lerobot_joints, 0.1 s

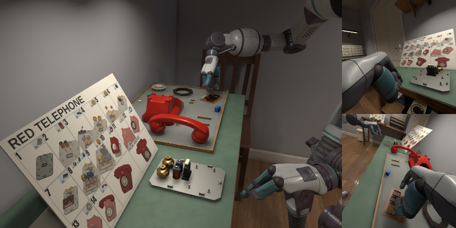R joints -26 42 39 117 87 -72 -41, 328 -504 58, -11 17 -98, 83 56 0, 19, tips 24 31 133, 25 86 135, 9 55 93. L joints -2 14 -8 121 -4 -23 42, 578 148 45, 61 -37 -70, -79 -24 -57, 0, tips 29 -54 100, 26 -59 153, 8 -54 93. Torso joints 523. Base. Camera 924 523 503, -31 -84 -44, -94 34 1
{"right_j1.pos": -25.8, "right_j2.pos": 42.4, "right_j3.pos": 38.5, "right_j4.pos": 117.1, "right_j5.pos": 87.2, "right_j6.pos": -72.0, "right_j7.pos": -40.6, "right_grip.pos": 16, "right_thumb_x.pos": 24.1, "right_thumb_y.pos": 30.7, "right_thumb_z.pos": 133.1, "right_index_x.pos": 25.4, "right_index_y.pos": 85.6, "right_index_z.pos": 134.6, "right_middle_x.pos": 8.6, "right_middle_y.pos": 54.5, "right_middle_z.pos": 93.1, "left_j1.pos": -2.2, "left_j2.pos": 14.4, "left_j3.pos": -8.5, "left_j4.pos": 121.2, "left_j5.pos": -4.4, "left_j6.pos": -23.5, "left_j7.pos": 42.1, "left_grip.pos": 0, "left_thumb_x.pos": 29.5, "left_thumb_y.pos": -53.5, "left_thumb_z.pos": 100.1, "left_index_x.pos": 26.0, "left_index_y.pos": -59.0, "left_index_z.pos": 153.3, "left_middle_x.pos": 8.4, "left_middle_y.pos": -54.0, "left_middle_z.pos": 93.3, "t1.pos": 523.5, "forward.pos": 0.0, "left.pos": 0.0, "turn_left.pos": 0.0}

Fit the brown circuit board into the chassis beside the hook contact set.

{"right_j1.pos": -25.7, "right_j2.pos": 42.2, "right_j3.pos": 38.1, "right_j4.pos": 116.8, "right_j5.pos": 87.0, "right_j6.pos": -71.7, "right_j7.pos": -41.0, "right_grip.pos": 16, "right_thumb_x.pos": 24.0, "right_thumb_y.pos": 30.6, "right_thumb_z.pos": 132.8, "right_index_x.pos": 25.4, "right_index_y.pos": 85.7, "right_index_z.pos": 134.7, "right_middle_x.pos": 8.6, "right_middle_y.pos": 54.6, "right_middle_z.pos": 92.6, "left_j1.pos": -2.2, "left_j2.pos": 14.4, "left_j3.pos": -8.5, "left_j4.pos": 121.2, "left_j5.pos": -4.4, "left_j6.pos": -23.5, "left_j7.pos": 42.1, "left_grip.pos": 0, "left_thumb_x.pos": 29.6, "left_thumb_y.pos": -55.1, "left_thumb_z.pos": 100.1, "left_index_x.pos": 25.5, "left_index_y.pos": -59.8, "left_index_z.pos": 153.6, "left_middle_x.pos": 8.3, "left_middle_y.pos": -54.0, "left_middle_z.pos": 93.2, "t1.pos": 523.5, "forward.pos": 0.0, "left.pos": 0.2, "turn_left.pos": 0.0}
